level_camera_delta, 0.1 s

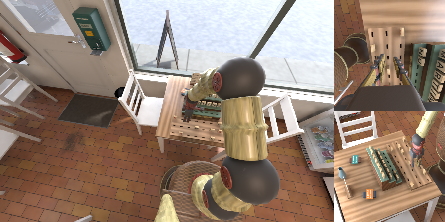R 153 854 432, 1 100 -1, 17 0 99, 26. Base. Camera 1757, 0 86 51, 100 0 0

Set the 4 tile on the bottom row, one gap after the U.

R479523458499500501500 B500500500
